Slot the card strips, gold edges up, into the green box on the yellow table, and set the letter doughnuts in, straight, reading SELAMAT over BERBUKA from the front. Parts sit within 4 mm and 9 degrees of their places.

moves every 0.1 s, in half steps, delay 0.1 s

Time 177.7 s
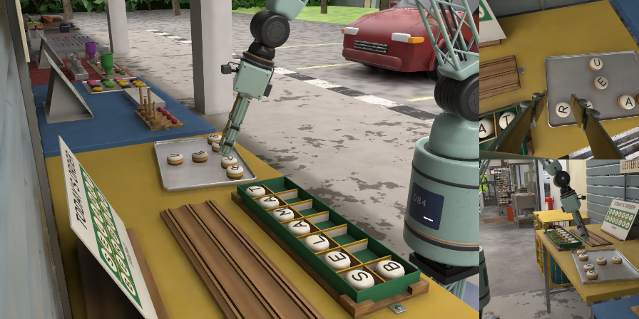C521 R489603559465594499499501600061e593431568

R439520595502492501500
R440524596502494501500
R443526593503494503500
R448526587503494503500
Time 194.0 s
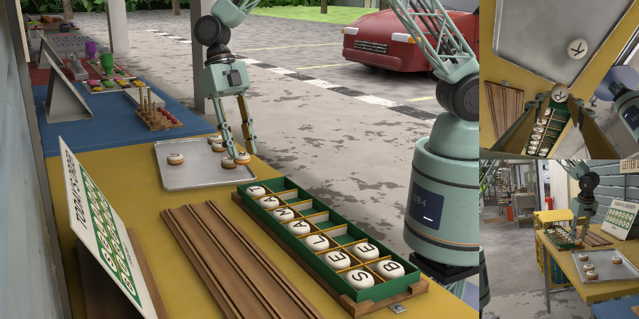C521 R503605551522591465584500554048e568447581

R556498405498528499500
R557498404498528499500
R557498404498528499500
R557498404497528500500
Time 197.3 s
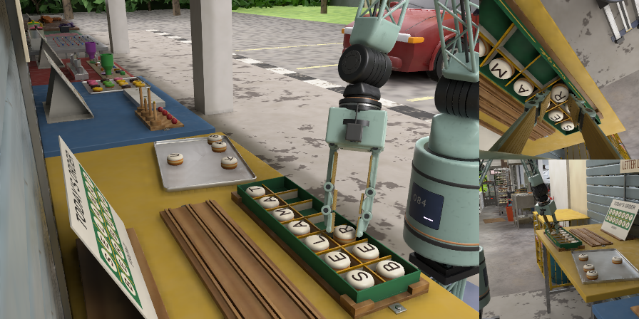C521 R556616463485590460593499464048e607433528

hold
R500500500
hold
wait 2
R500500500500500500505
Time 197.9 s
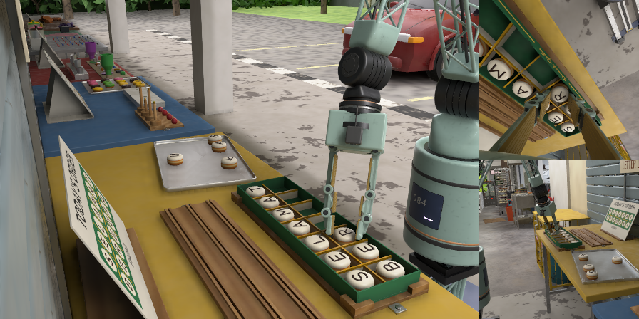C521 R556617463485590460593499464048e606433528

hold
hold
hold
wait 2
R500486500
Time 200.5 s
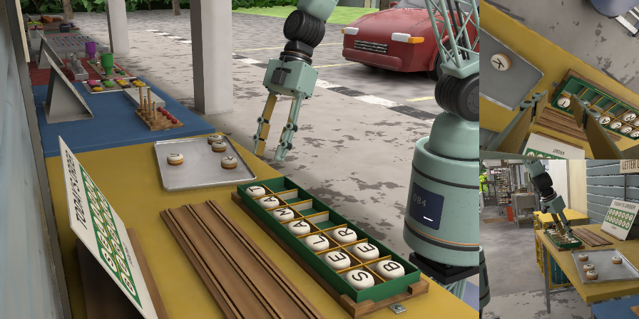C521 R520602543471590468571498430061e606424574

R452502604504516501500
R453502602504518501500
R453502602504518501500
R453502602504518501500
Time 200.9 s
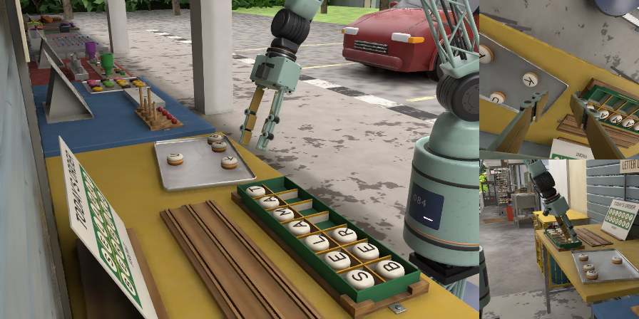C521 R510602565468590471563497422061e602426584

R452502604504516501500
R453500602506516502500
R452502601504518501500
R452504601503518503500
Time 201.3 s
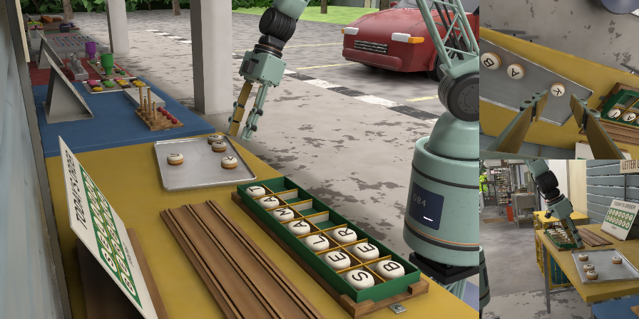C521 R500602588465591476554498416061e597429594

R453508602503516503500
R453516600504516501500
R452520601504518501500
R452524601503518503500
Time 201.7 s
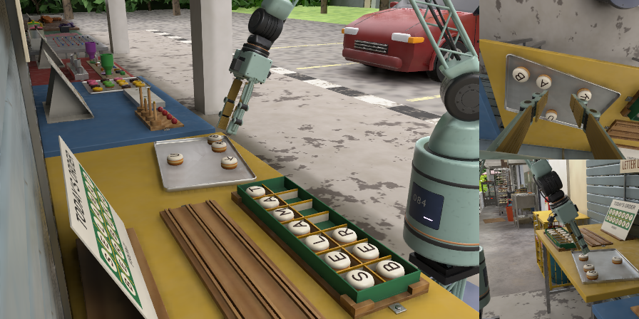C521 R490604610463591480544498410061e591433604

R454524598505516504500
R457526592505514504500
R462524581503514503500
R471520557503512503500
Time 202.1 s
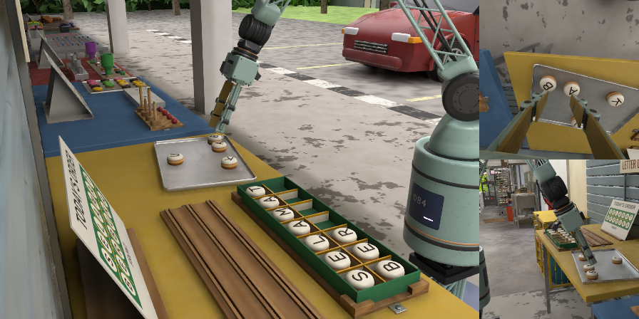C521 R481609631461591484534498406061e584440615

R482518530
R492512512
R496508505504502501500
hold
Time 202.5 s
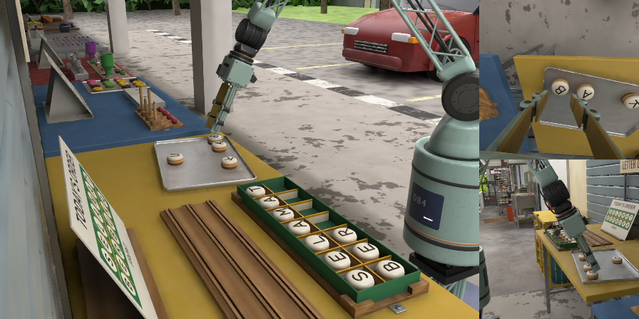C521 R478613638460591486531499405061e580444620

hold
hold
R501510498
R501520498
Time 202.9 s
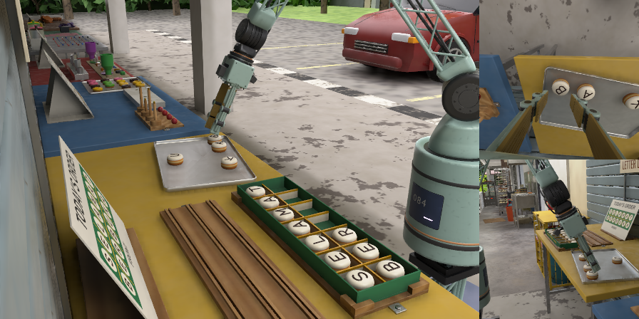C521 R478613638460591487530500405061e580444619

R500526497
R501524498
R500518500
R499510502
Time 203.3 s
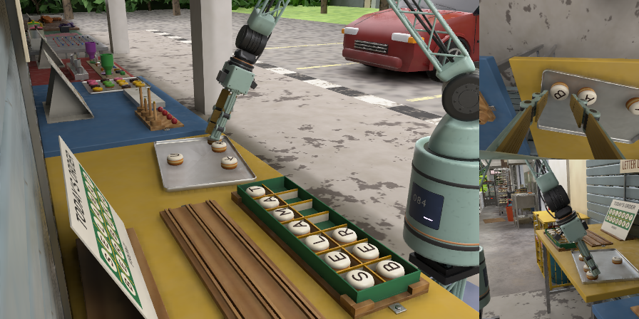C521 R478618637460591487530500405061e577446620

R500506500
hold
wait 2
R500500500500500500486
hold
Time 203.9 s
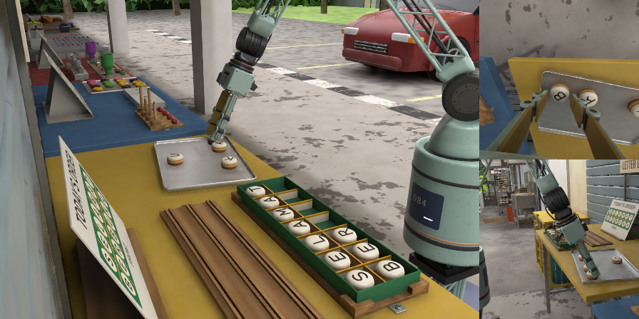C521 R478619637460591487530500405061e576447620

hold
hold
hold
hold
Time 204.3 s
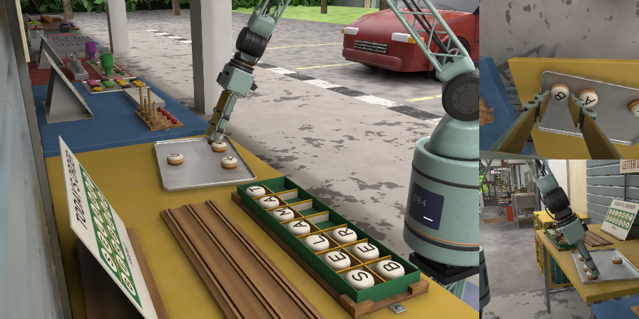C521 R478619637460591487530500405049e576447620

hold
hold
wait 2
R500496500
R500494500
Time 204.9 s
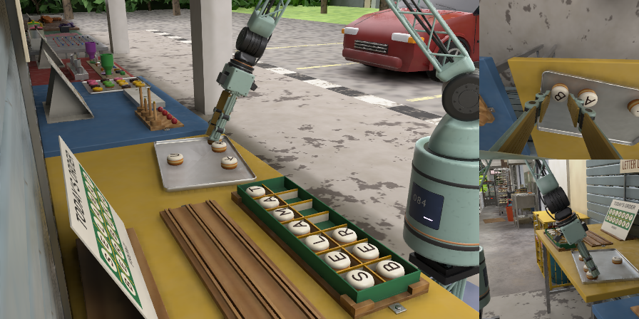C521 R478619637460591487530500405047e576447620

R500494500
hold
hold
hold
R500484500
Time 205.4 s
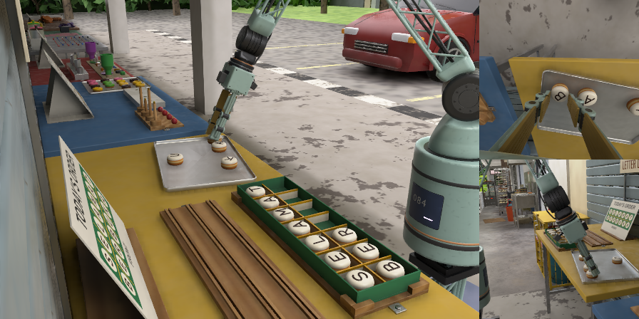C521 R478618637460591487530500405047e577447620

R500466500
R502450494
R506444484500498500500
R518454458500494500500
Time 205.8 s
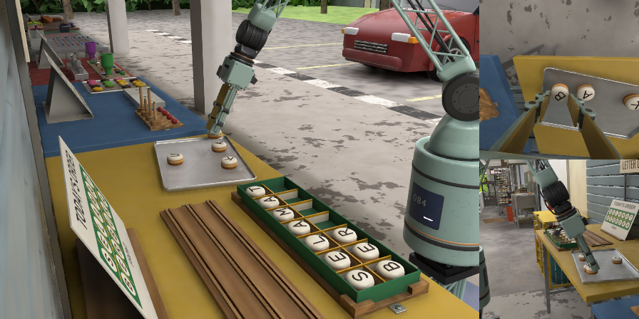C521 R478612637459591487530500405047e581443618

R529468433500488500500
R536486412500486500500
R544494403498484499500
R545500396498482499500
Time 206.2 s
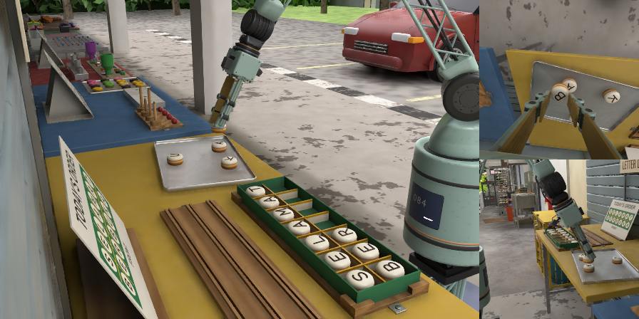C521 R484605624460590485536501407047e588437610

R547500395498482499500
R545502396498482499500
R545500396497480497500
R545502396497480497500
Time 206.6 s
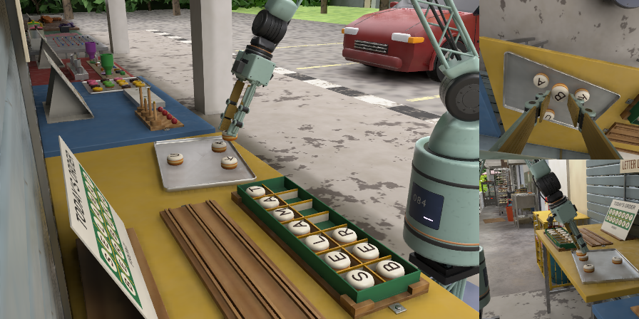C521 R494604601462590481547502412047e593432600

R547500395497482497500
R547502395497482497500
R545502396496480499500
R545500396496480499500
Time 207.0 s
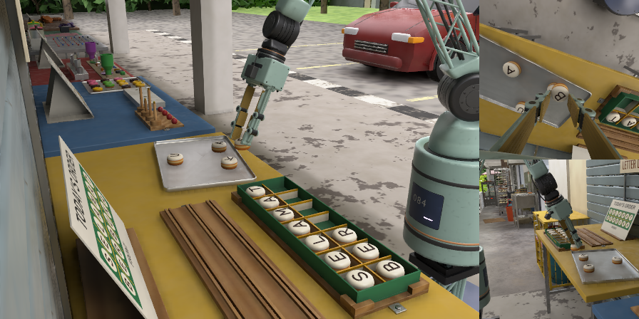C521 R504604579465591477558502419047e597429589

R545500396495482496500
R547500395495482496500
R545500396496480499500
R547500395496480499500
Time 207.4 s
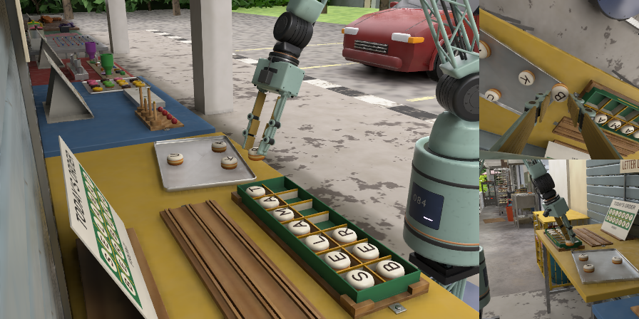C521 R514604556469591473568502427047e601426580

R545502396496480499500
R545500396496482499500
R545500396496482499500
R547500395497480497500
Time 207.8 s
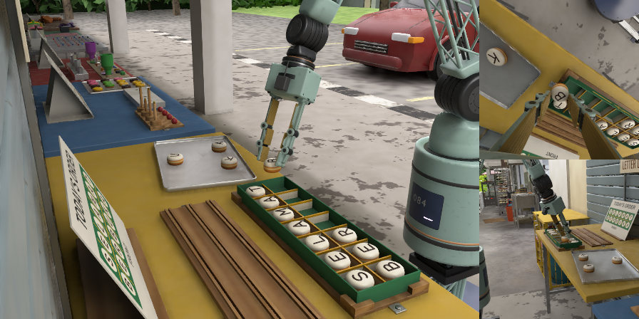C521 R524605534472591469577502436047e605425569

R545500396497480497500
R545498396494482498500
R544498398494482498500
R544502395496480499500
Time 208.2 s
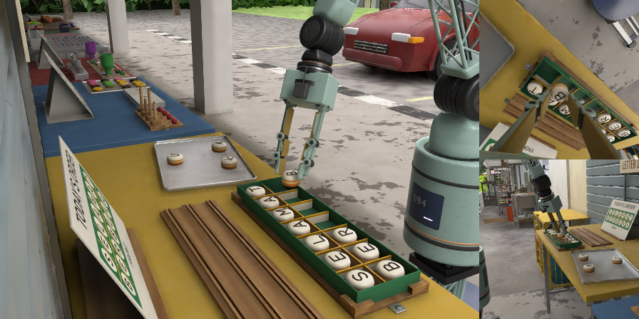C521 R534605512477591466585502447047e608425559

R544502395496480499500
R543504399496482499500
R540506408494484498500
R530508428495486496500
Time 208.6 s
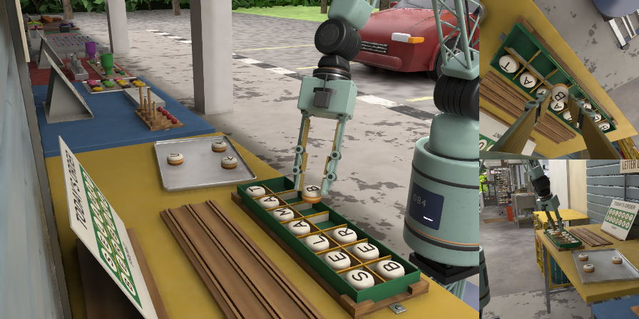C521 R544605490481591463591502458047e611426548

R519506453497490497500
R510504477
R502504491496498499500
hold
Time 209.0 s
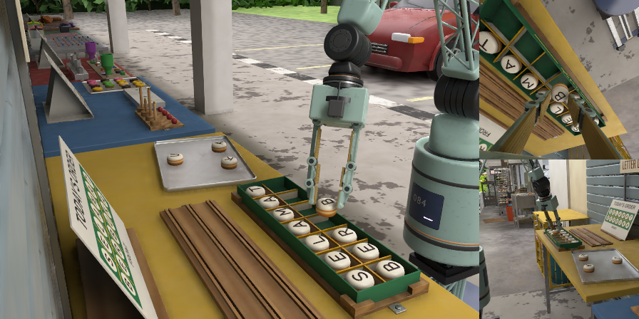C521 R549607478484591462593501464047e611427542

hold
hold
hold
R500502500
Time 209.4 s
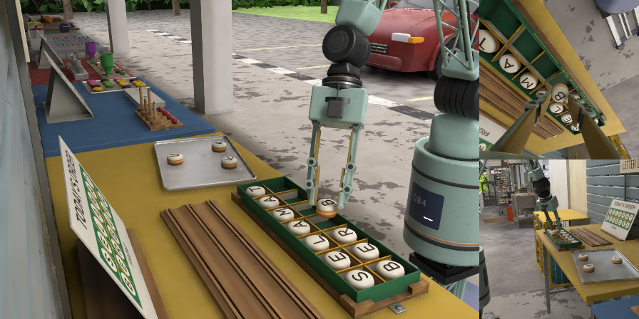C521 R549607478485591461594500465047e610427542

R500512500
R499524502
R497532500
R499532502
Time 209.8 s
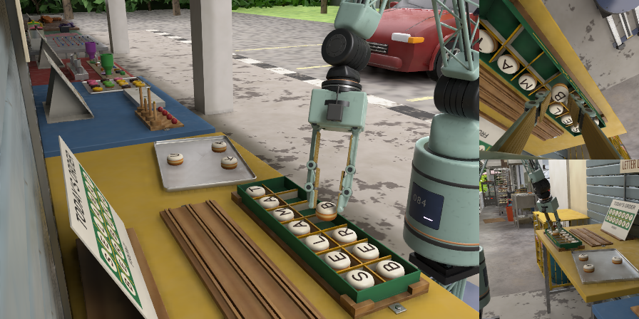C521 R548610478485591461594500465047e607429541

R500526500
R502520501
R500512500
R500506500
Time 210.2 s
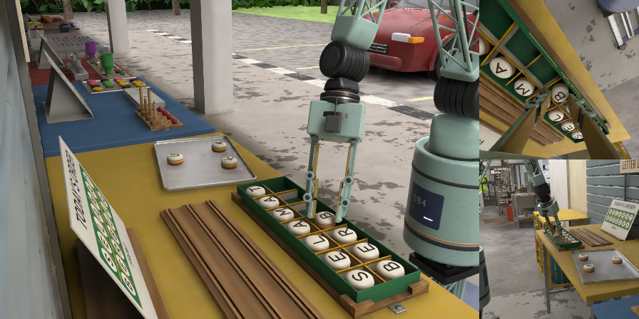C521 R548616478485591460594500465047e602432538

R500504500
hold
hold
hold
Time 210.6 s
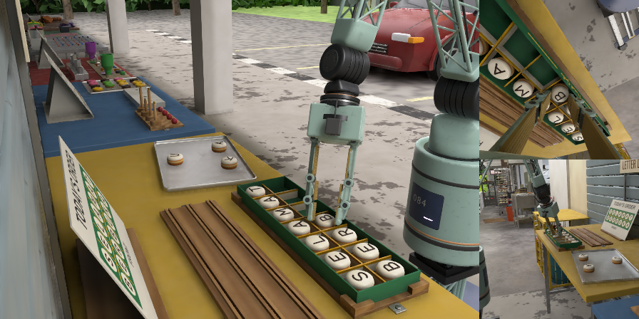C521 R548617478485591460594500465047e601433537

R500500500500500500506
hold
hold
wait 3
R500484500
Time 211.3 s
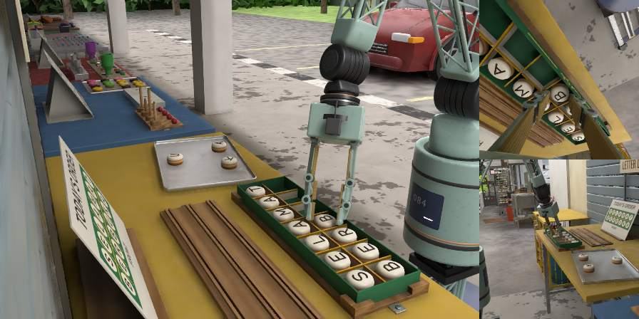C521 R548617478485591460594500465054e601433537

R500466500
R498448506
R489442512500500500507
R474450530498502499500
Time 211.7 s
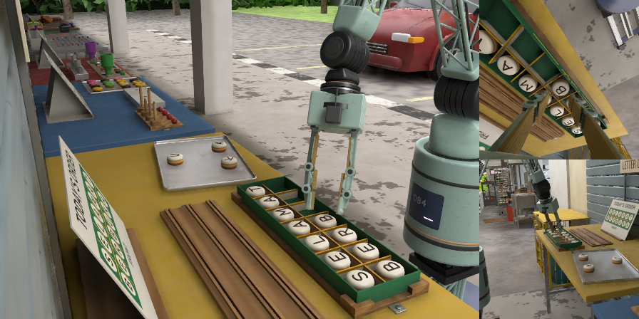C521 R548609479485591460594500465054e607429541

R455466548498504499500
R437484567500504500500
R429494579500506500500
R425500583500508500500
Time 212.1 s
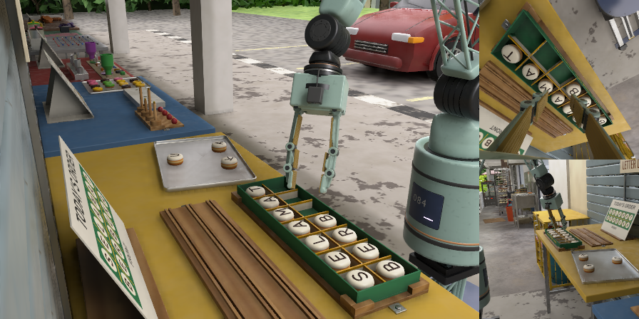C521 R537602491484590460593500463061e609426550

R426502584503506500500
R425500583503506503500
R423502582503508503500
R425502583502508501500
